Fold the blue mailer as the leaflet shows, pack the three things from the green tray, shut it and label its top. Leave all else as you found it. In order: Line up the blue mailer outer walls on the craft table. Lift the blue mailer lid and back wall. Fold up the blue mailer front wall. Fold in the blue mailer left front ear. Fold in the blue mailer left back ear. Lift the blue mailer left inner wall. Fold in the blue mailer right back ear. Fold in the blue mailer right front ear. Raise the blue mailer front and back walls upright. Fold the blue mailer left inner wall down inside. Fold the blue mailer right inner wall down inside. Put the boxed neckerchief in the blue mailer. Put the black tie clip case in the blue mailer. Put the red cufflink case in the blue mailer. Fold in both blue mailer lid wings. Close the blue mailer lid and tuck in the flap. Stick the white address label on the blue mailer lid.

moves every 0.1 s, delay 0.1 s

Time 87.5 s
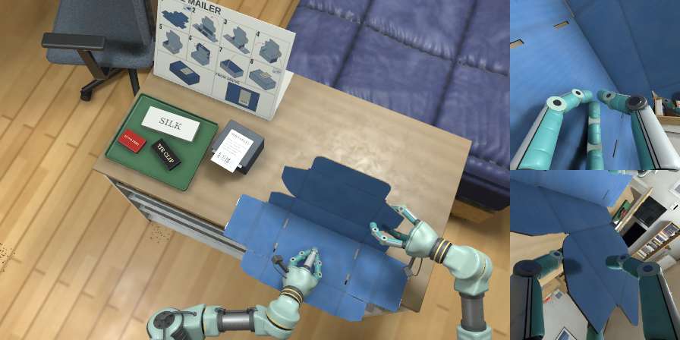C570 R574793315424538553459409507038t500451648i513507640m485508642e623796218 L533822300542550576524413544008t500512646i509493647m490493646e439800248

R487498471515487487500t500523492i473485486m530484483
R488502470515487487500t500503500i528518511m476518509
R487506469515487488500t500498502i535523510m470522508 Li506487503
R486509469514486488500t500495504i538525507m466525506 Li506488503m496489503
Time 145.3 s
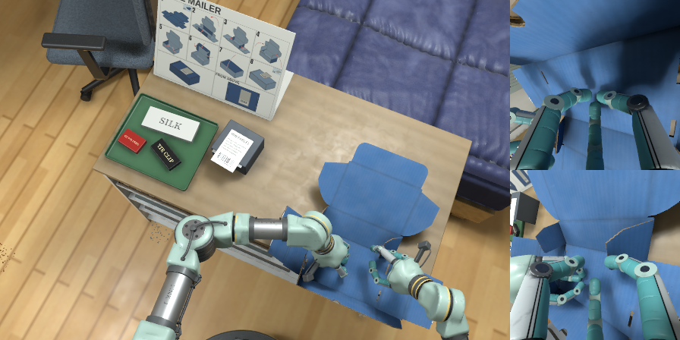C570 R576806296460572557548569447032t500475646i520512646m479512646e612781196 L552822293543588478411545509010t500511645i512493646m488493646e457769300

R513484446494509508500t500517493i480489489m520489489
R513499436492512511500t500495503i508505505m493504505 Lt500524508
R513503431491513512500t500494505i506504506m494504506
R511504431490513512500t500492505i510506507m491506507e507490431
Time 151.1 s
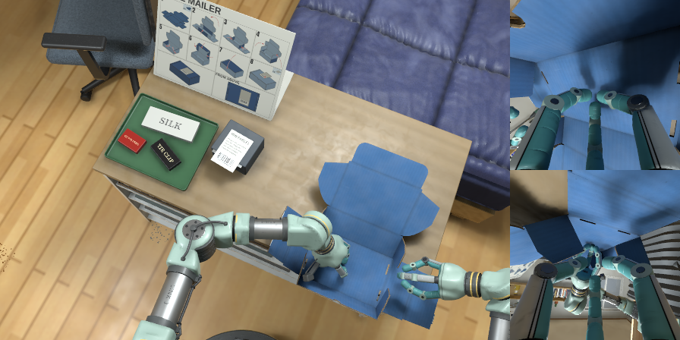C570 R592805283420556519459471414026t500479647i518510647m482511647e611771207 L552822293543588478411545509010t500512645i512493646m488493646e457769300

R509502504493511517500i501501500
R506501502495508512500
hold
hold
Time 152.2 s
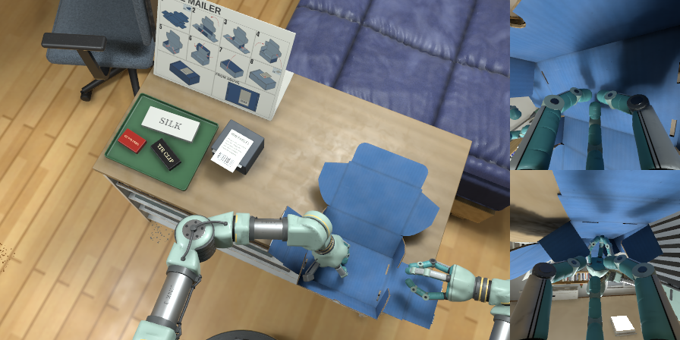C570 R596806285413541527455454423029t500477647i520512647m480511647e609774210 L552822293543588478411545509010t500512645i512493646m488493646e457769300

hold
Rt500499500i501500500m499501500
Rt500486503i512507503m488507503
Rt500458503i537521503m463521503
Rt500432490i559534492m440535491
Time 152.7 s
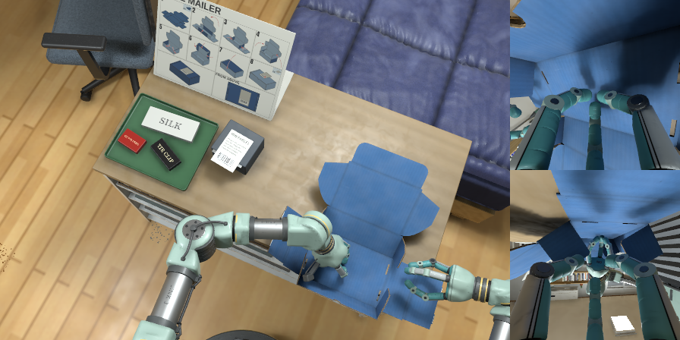C570 R596806285413541528455454423046t500468649i527515649m474515649e609774210 L552822293543588478411545509010t500512645i512493646m488493646e457769300

Rt500437481i559534481m440535480
Rt500457479i542524478m458524478
Rt500480487
Rt500490492
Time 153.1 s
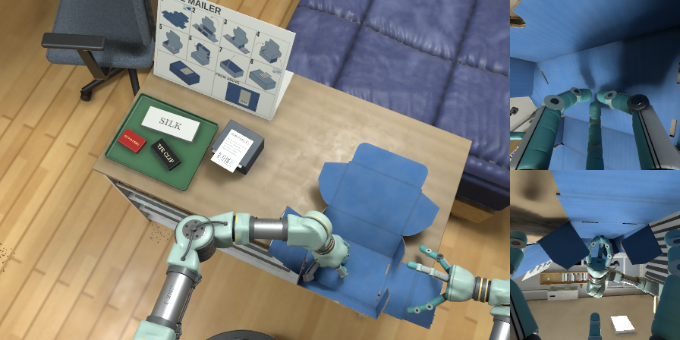C570 R596806284413541528455454423142t500400635i591552633m409553633e609774210 L552822293543588478411545509010t500512645i512493646m488493646e457769300

hold
hold
R490502502t500499499 L497508500
R482506504
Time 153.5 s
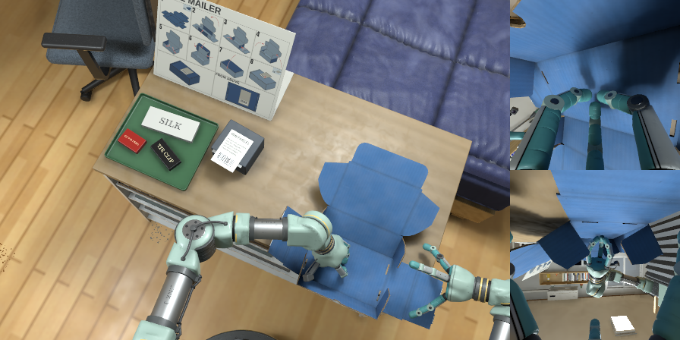C570 R596806285413541528455454423142t500392627i595555629m405555629e609774210 L552822293543588478411545509010t500512645i512493646m488493646e457769300

R475509506e493519498
R474509507t500501500i499500500m501500500 Lt500521507
R473508508
R473505508
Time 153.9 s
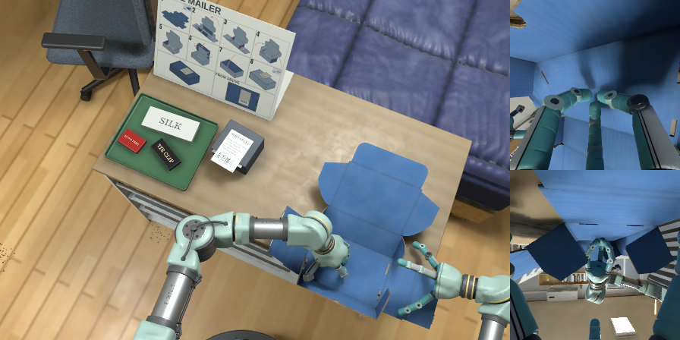C570 R589809287413541527455454423142t500392627i595555629m405555629e607779208 L552822293543588478411545509010t500512645i512493646m488493646e457769300

R474502506i501500499
R476500502t500499500m499500499
R480499492
R483499484
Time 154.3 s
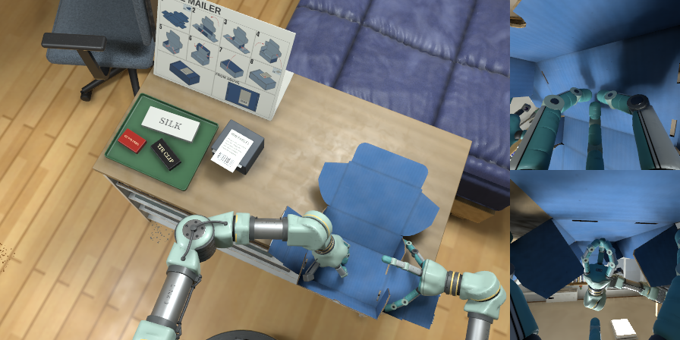C570 R580811288413541527454454423142t500391627i594554630m407554630e606784207 L552822293543588478411545509010t500512645i512493646m488493646e457769300

R485499480500502500500
R486499482500504501500t500501501i499500501m501499501
R488499489500507501500t500504503i495497504m505497504
R490499496500508501500t500508506i490495508m510495508
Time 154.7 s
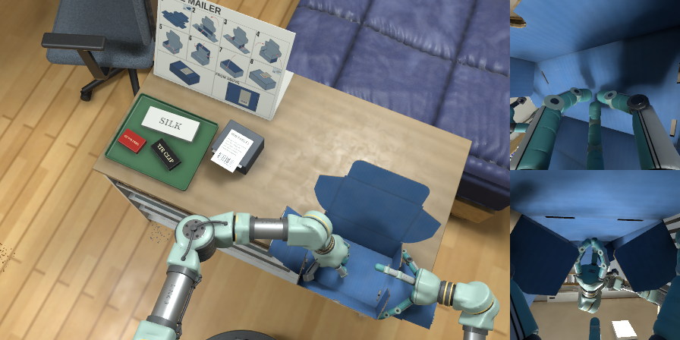C570 R576811283414541531452455425142t500390627i594554630m407553631e607789198 L552822293542588478411545509011t500512645i512493646m488493646e457769300

R494499501499506501500t500512508i484491511m516491511
R497500502t500517510i478488513m521488512 L497508500
R498500503m517490509 Lt500520507
R498500503500501501500t500520511i475486511m520488506
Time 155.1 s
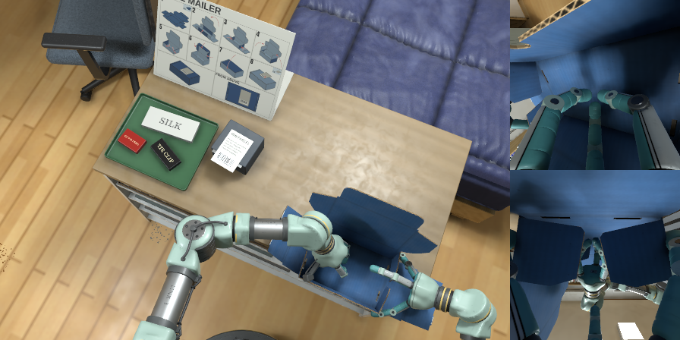C570 R575811282416541536447455428142t500399632i583548638m426543643e607792194 L552822293542588478411545510011t500513645i512493646m488493646e457768300

R498500503t500517511i481489508m513492504 Lt500519507
R498500503t500510507i490494505m503498501
R498500503t500500499i499498502m494504499
R498500503i500498502m494504498 Lt500518507
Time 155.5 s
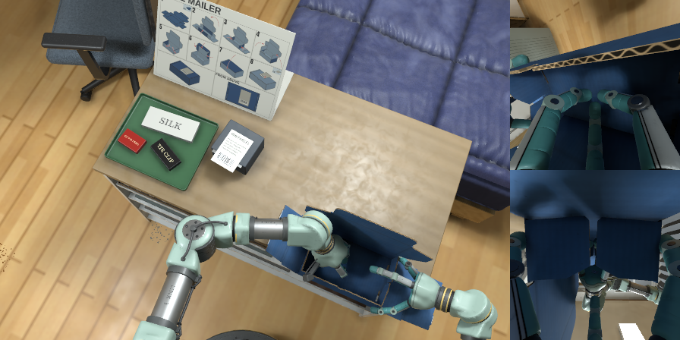C570 R576811283417541537446455429142t500405637i578547640m439535648e607792193 L552822293542588478411545510011t500513646i512493646m488493646e457768300

R499500503t500499499
R501501501t500500502i499498501m502499501
Rt500506505i491493505m511494503 Lt500518507
R502501500t500512508i485489508m518490504
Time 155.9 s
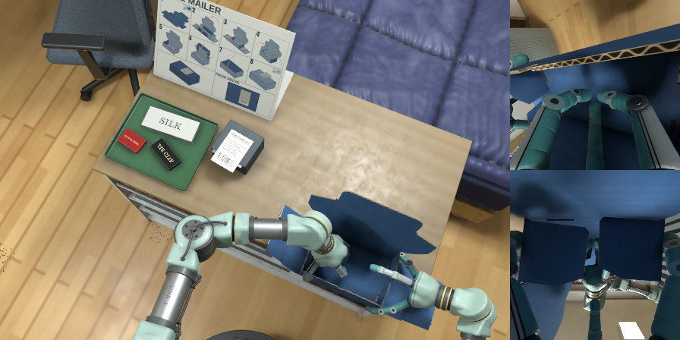C570 R576811283416541536447455428142t500401635i581549639m435537647e607791194 L552822293542588478411545509011t500512646i512493646m488493646e457768300

Rt500511506i488490506m513492502
Rt500506504i493491505m503498501 Lt500518506
Rt500502501i497493503m495503499
R499500501t500500499i499494502m492504499
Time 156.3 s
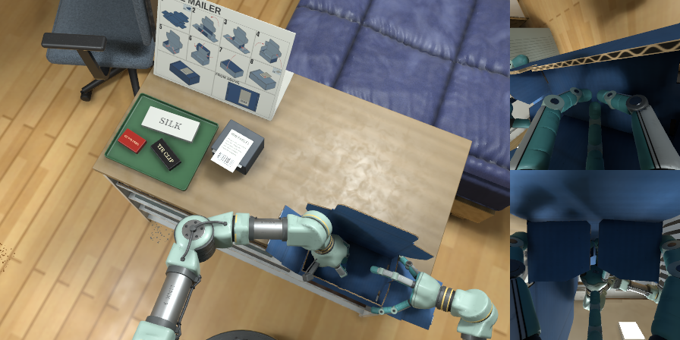C570 R577811283416541537447455429142t500405638i579549640m447531650e607792194 L552822293542588478411545509010t500512646i512493646m488493646e457768300

Rt500500499m492504498
Rt500499500i500495502m494504499
Ri500496501m495503499
Rt500501501i500496501
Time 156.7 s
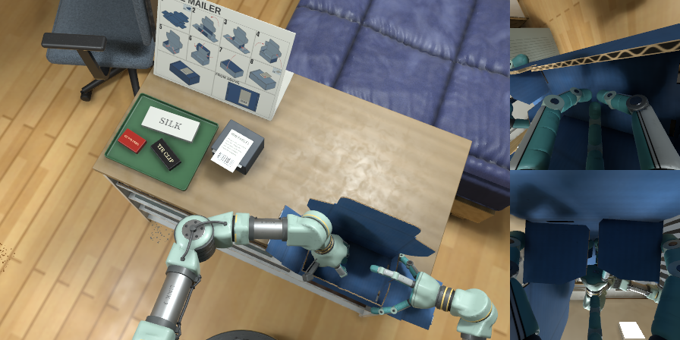C570 R577811283416540537447454429142t500402636i580549639m440535648e607791194 L552822293542588478411545509010t500512646i512493646m488493646e457768300

Rt500502501i500496501m497501499
R500500500i501497501m498501499
L498503499
Rt500502501i500497501 L498494499
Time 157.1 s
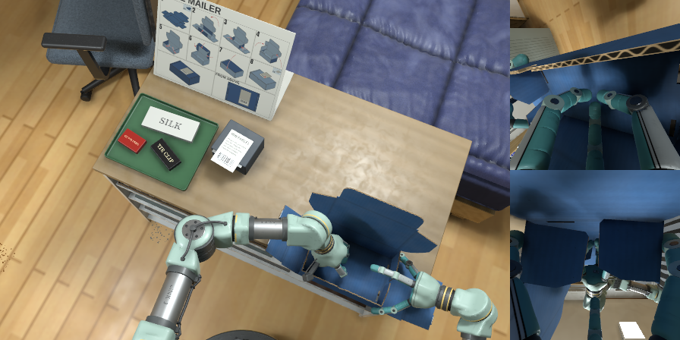C570 R577811283416540536447454429142t500401636i582549639m436536647e607791194 L552822293542588478411545509010t500512646i512493646m488493646e457768300

Rm499501500 L497481502500501499500t500522505i502499500m497498500
L495469506499502495500
Rt500501501 L489458512499503491500t500515501i504497500m496498500
Rt500503501i496495502m502499500 L481451517498503489500t500496498
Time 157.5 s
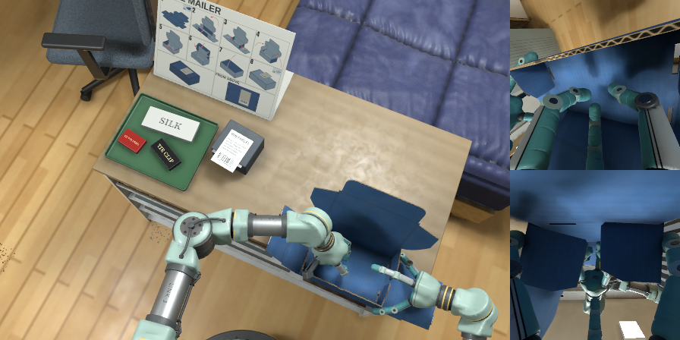C570 R577812283416540536447454429142t500401635i583550638m435537647e607791194 L551814295545586477413549511029t500534651i514492646m485492646e454765302

Rt500504503i494494504m504497501 L472449521498504488500t500490497i505497501m496498501
Rt500505503m504497501 L463451523498504488500t500489497
Rt500508505i491492506m508496502 L457455523498504488500t500497498i505498500m495497500
Rt500507504m506497501 L452461523499504488500t500500499
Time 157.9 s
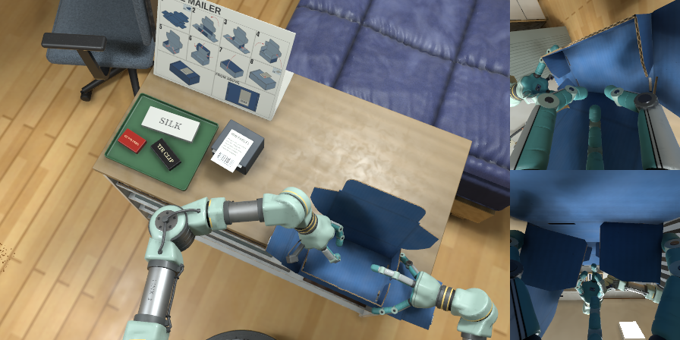C570 R577812283416540536447454429142t500401636i581549639m440534648e607791194 L541797302556578473421560513029t500523647i519489647m481489647e439761304

Rt500505503i494494504m502499501 L449468522499504487500t500503500i504498500m495497500
Rt500503501i497495502m497502499 L446475520499504487500i503498500
Rt500502500i499496501m496503499 L444483519498504486500t500505500i504497500m496497500
Rt500501501i500497501m496503499 L444491517498504485500m497498500
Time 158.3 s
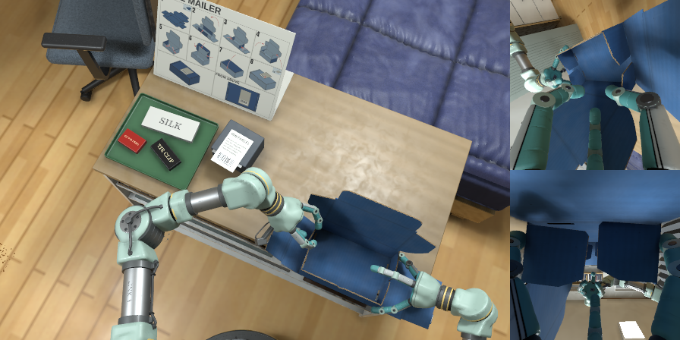C570 R577812283416540536447454429142t500402636i580548639m441534649e607791194 L526788309565570470431570515037t500526647i523487647m477487647e425761304

Rt500501501m496502499 L445502515498504484500t500505500i504497500m496498500
Ri499498501 L449514512499504483500
Ri499498501 L461525509499503482500t500504500i504498500m496498500
Rm498501500 L481535506499503481500e484538481
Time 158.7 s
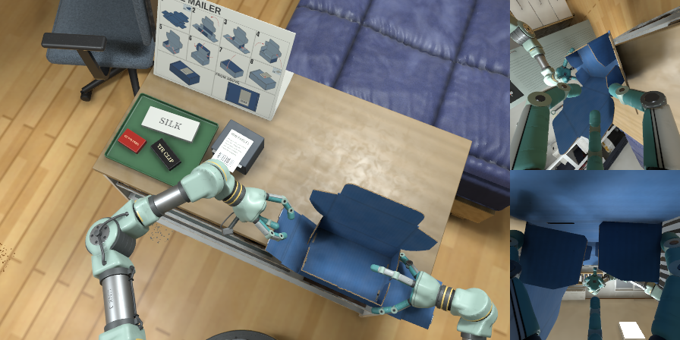C570 R577812283416540536447454429142t500400635i582548639m437536648e607791194 L507790314577554465448584517048t500532647i527484647m473484647e404771296

Ri499498501 L496533503499502484500
L502521501
Rt500505503i495496503m504498501 L502508500
Rt500507504i492494505m507496501
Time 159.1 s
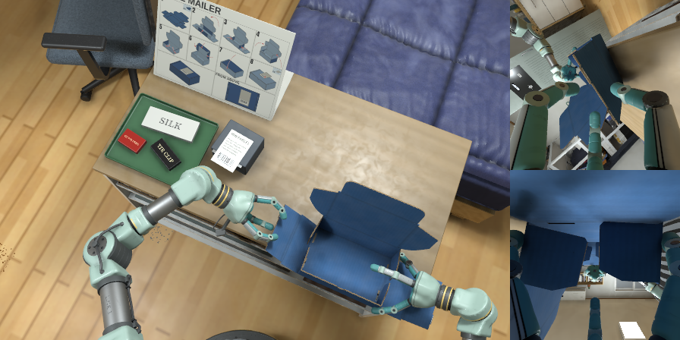C570 R577812284416540536447454429142t500400635i582549638m436537648e607792194 L506799315583543463461590517052t500534647i529483647m471483647e402779292

Rt500508504i491493505m508495501
Rt500507504i493493505m505497501
Rt500504502i496494503m500500501
Rt500502501i498495502m497502499
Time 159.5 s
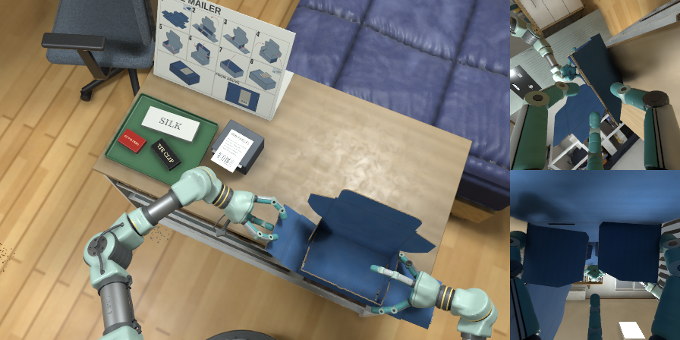C570 R577812283416540536447454429142t500403637i580548639m443533649e607792194 L506799315583543464461590517052t500534647i529483647m471483647e402780292

Ri499496502m495503499 L499498499
Rt499501501i499497502 L499497498
Ri499498501m496502499
Ri499498501
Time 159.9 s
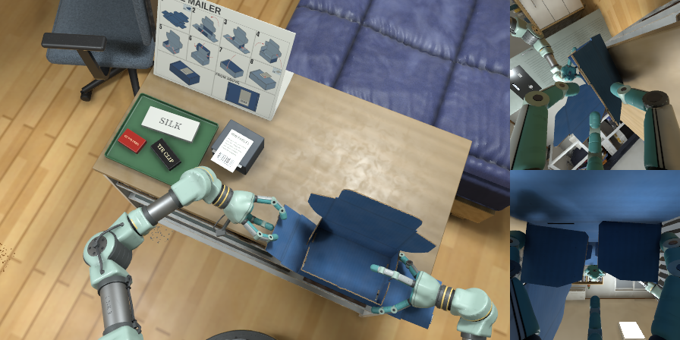C570 R577812284416540536447454429142t500401636i581548639m439535648e607792194 L506799315583543464461590517052t500534647i529483647m471483647e402780292

Rt500502501m498501499
hold
Ri499498501m499501500
Rt500504502i497497502m501499500 L501499499
Rt500510505i489492506m510494502 L510498495500501499500
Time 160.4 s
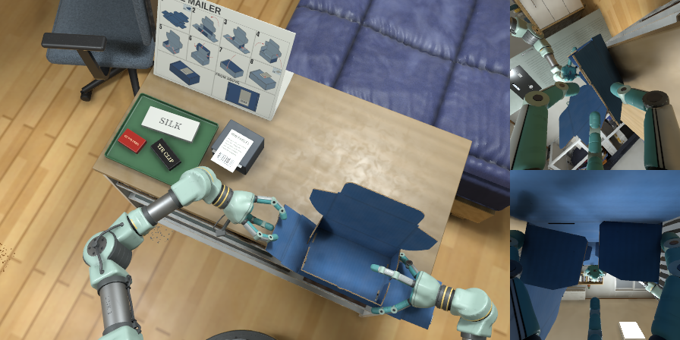C570 R577812284416540536447454429142t500401635i582548639m436537647e607792194 L506799315583543464461590517052t500534647i529483647m471483647e402779292

Rt500516508i480487509m521488503 L520497491
Rt500521509i473482511m527485502 L527491488499501497500
Ri476482509 L527486487498500495500
Rt500523509i476478509m515491497 L526481487497500493500
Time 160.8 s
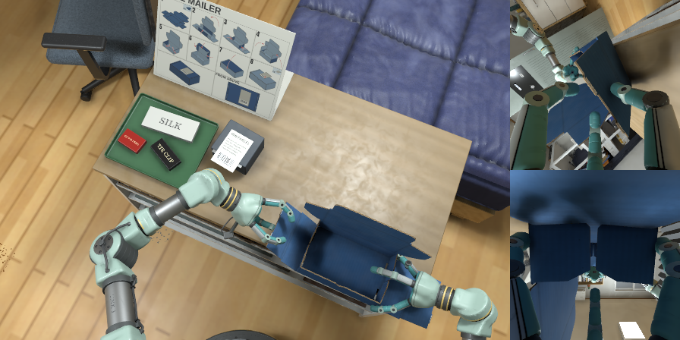C570 R577812283416540536447454429134t500407639i572550642m462522650e607792194 L513797312583540462463592517052t500534647i529483647m471483647e407781293

Rt499515508i487480508m500500499 L525480487496500492500
Rt499511505i494482506m490506499 L525479487496500491500
Rt499508504i498484504m484509500 L524480488497500491500t500500499
Rt499507503i499488503m485508499 L517485492
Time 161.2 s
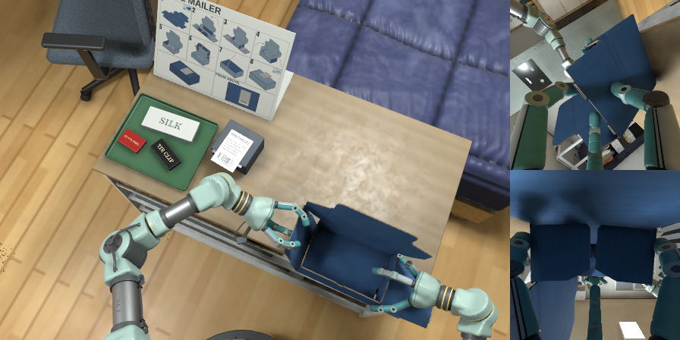C570 R577811283416541537447454429139t500405639i575547642m457525649e607791194 L522790308587530461472595512052t500534646i529483647m471483647e412783294

Rt499507503i499492502m488507499 L509492495499500497500
Rt499506503i498494502m492505499 L503496498
Rt499506503i498496502m494504499 Lt500501501
Rt499505503m495503499
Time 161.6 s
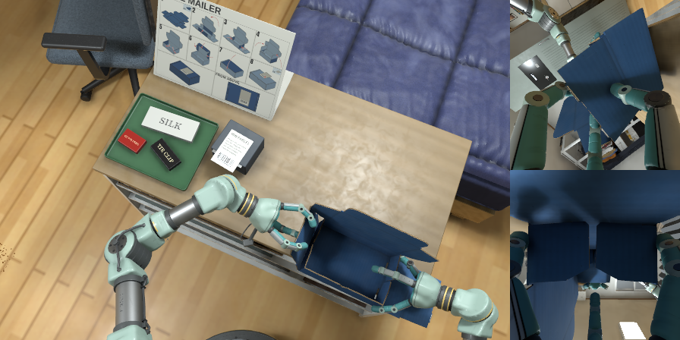C570 R577811283416541537446454429142t500404638i579546641m446531648e607792194 L524788307588528461474596512051t500534646i529483647m471483647e413784294

Ri497497502
Rt500503501i498498501m499500500 L499500499
Rt500501500i499500500m502499500 L495500501t500501501
Rt500499500i501500499m501499501 L492501503
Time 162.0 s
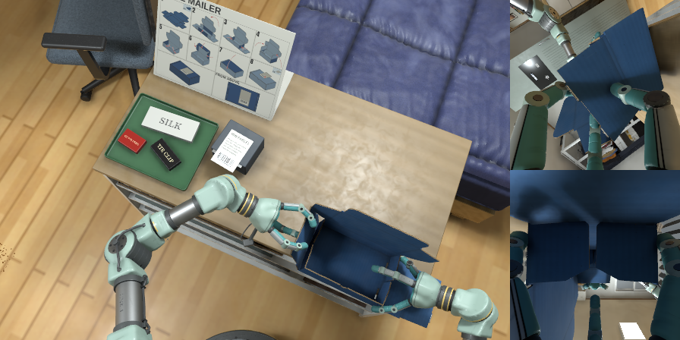C570 R577812283416541537447455429142t500403638i579547641m443533647e607792194 L524788307588528461475596511052t500534646i529483647m471483647e413784294

Rt500497499i502501498m499501500 L489501504
Rt500497499i503501498m497502501 L491501503
Rt500499499i506502495m490506500 L493500502
Rt500506504i507502495m482510496 Lt500499500
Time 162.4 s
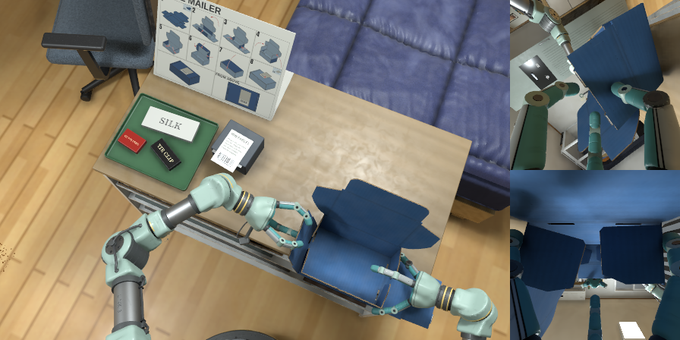C570 R577812283416540536447454429142t500398635i583550637m441534648e607792194 L521788308588528461475596511052t500535647i529483647m471483647e412784293

Rt500511507i506501496m484509495
Rt500514508i504500497
Rt500512506i501499500m505497502 L500499499
Rt500511505i492496506m512493505 Lt500499499
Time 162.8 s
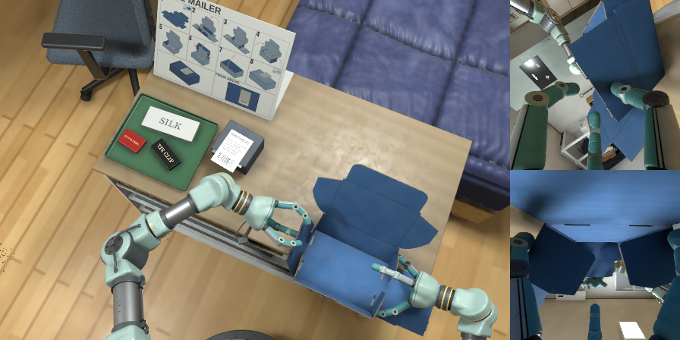C570 R577812283416540536447454429142t500409642i589551634m424544644e607792194 L521789309588528461475596512052t500534647i529483647m471483647e411784293

Rt500514505i483491510m526485508
Rt500518506i476487512m530483506
R500498499t500492497i496498504m485508494
Rt500484494m475514491
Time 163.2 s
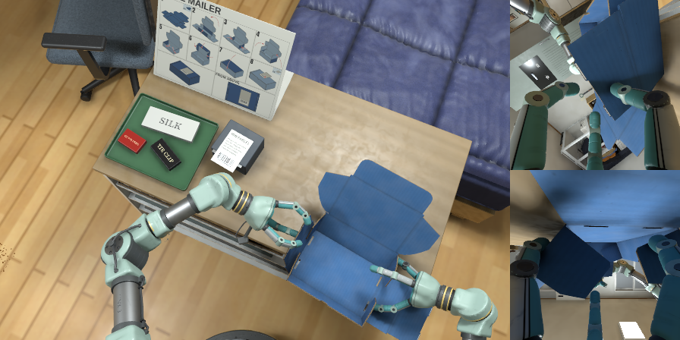C570 R577812283416540536447454429126t500426648i571541644m451528652e607792194 L521789309588528461475596512051t500533646i529483647m471483647e411784293

Rt500483493m475514491
Rt500496498
hold
Rm499501499
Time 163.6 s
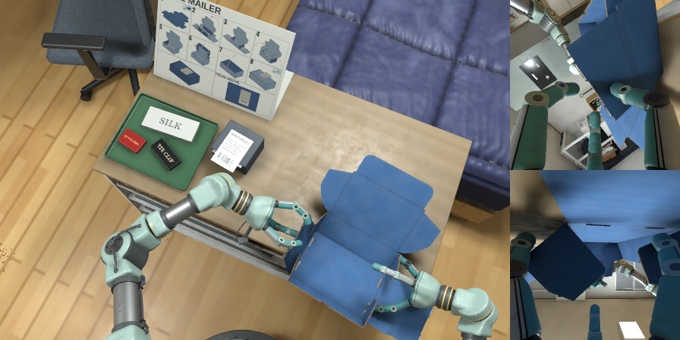C570 R577811283416540536447454429142t500409642i578545642m423544643e607791194 L521789309588528461475596512051t500534646i529483647m471483647e411784293

Rt500502501
R500498498t500500499i501501499m498501498 L498499500t500500501
R506495494t500497498i503502498m497502498 L491500503
R513492490m497502498 L482501508
R520490488 L475501511
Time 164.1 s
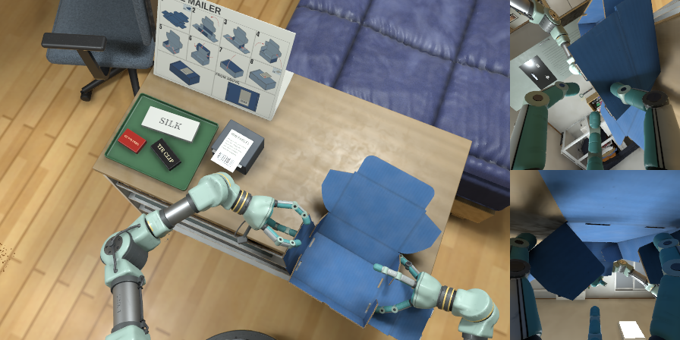C570 R578811283416540536447454429142t500408641i580546641m421546641e607791194 L519789309588528461475596512052t500534647i529483647m471483647e411784293

R522490489500499500500t500498498i502501498m498501498 L474499512500499500500t500500499
R523490495500497500500t500490492i509505492m491505492 L479489513503497504500
R523490502500495499500t500484487i515508488m485509488 L486478512506495509500t500501500i501499500m499499500
R522491509500494499500 L496471507510492513500t500501500e490462512
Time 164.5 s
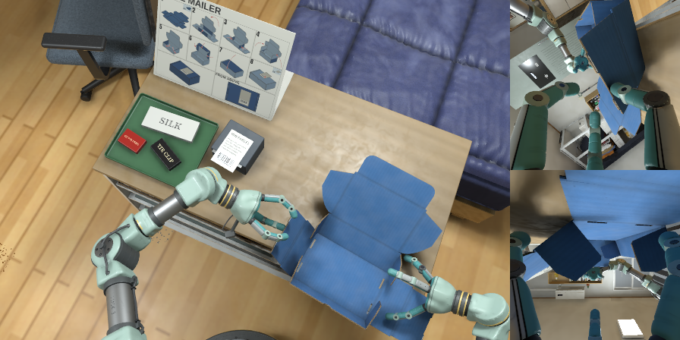C570 R586808280415540535448454428142t500401635i585549637m415549636e610787193 L512788314588530463472595513052t500534646i529483647m471483647e406783292

R520492512500493500500 L505472499511490515500t500501500
R513494509500495500500 L514478487512489516500i501500500
R506495505 L522484477513488516500t500501500i501500500
L529490466513488515500
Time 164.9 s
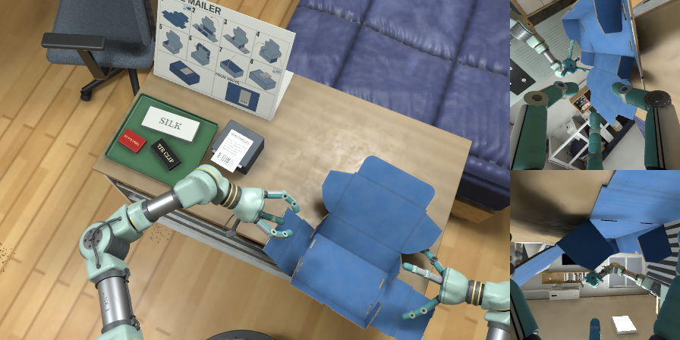C570 R592806283413540529454454424142t500391627i595555629m406555629e610779203 L514780314584549477454587520054t500535647i530482647m470482647e403770296

L533495458513488514500
L536500451513488513500
L537504447513487513500m499500500
L537507444513487512500
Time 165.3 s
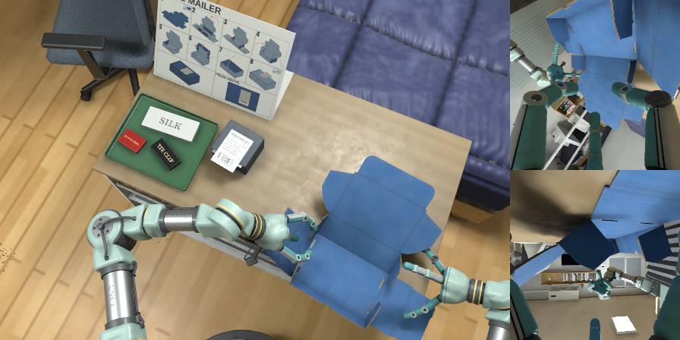C570 R592806284413541529454454424142t500391627i595555629m406555629e610778205 L526780298574567500435572525055t500536647i531482647m470482647e415758302

L535509442513486511500e580480512
L533512441513487510500
L531514440513487509500t500501500i501499500m499499500
L528518440513487509500
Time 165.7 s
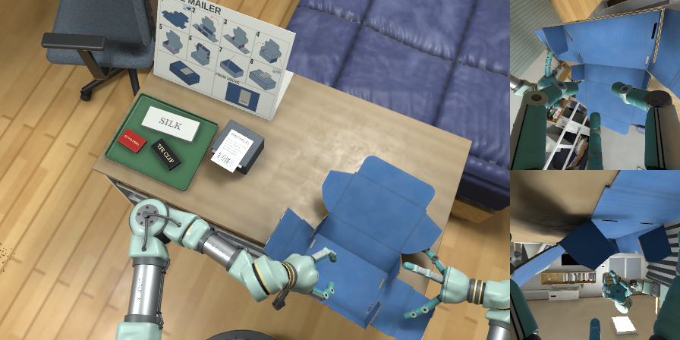C570 R593806284413541529454454424142t500391627i595555629m406555629e610778205 L537784281565574519424560525055t500536647i531482647m469482647e435753306

L524522441514486509500t500502500i502499500m499499500
L519530444515486509500
L514537450515486508500m499499500
L508546466515487507500t500501500
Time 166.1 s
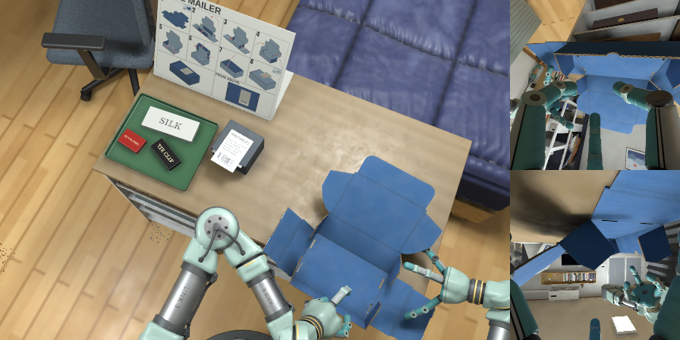C570 R593806284413541529454454424142t500391627i595555629m406555629e610778205 L545793262552575540415547522059t500538647i532481647m468481647e472741298

L503551484513489506500t500501500i501499500m499499500e557513460
Re499499504 L499551502510491504500e529530478
L498547514507494503500
L498537518505496502500
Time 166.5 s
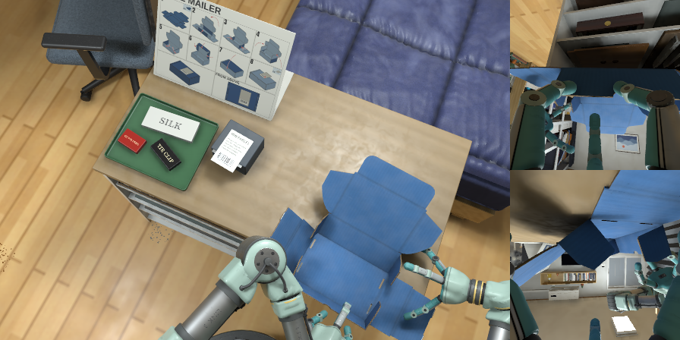C570 R593806284413541529454454424142t500391627i595555629m406555629e610778205 L546810258541571557409538517061t500538647i533481647m467481647e495742284

L499528516504497502500
L499516510
hold
hold
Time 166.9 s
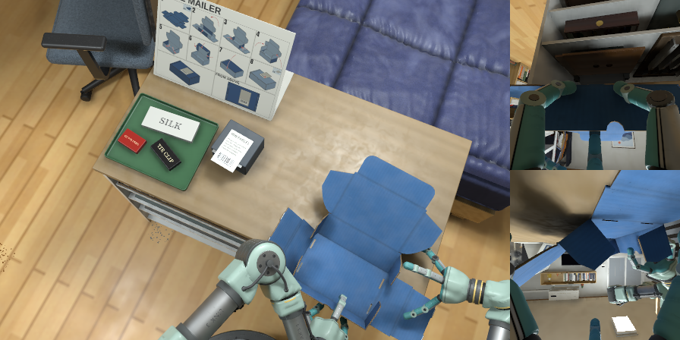C570 R593806284413541529454454424142t500391627i595555629m406555629e610778205 L546820263537569562408536516061t500539647i533480647m467481647e495751284

hold
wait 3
R497498499 L498498499
hold
hold
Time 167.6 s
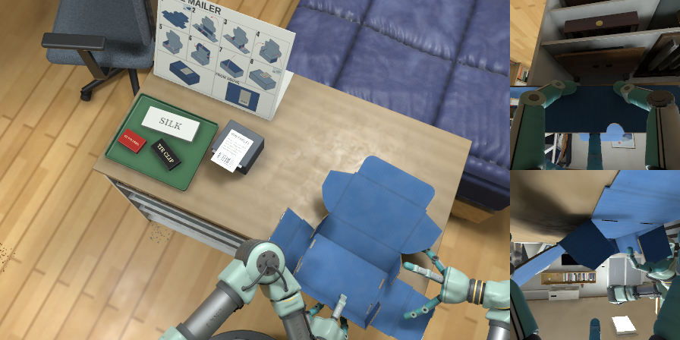C570 R592806284413541529454454424142t500391627i595555629m406555629e610778205 L546820263537569562408536516061t500539647i533480647m467481647e494751284

L498499500
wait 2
L502499500
L505499502
L507499503500499500500
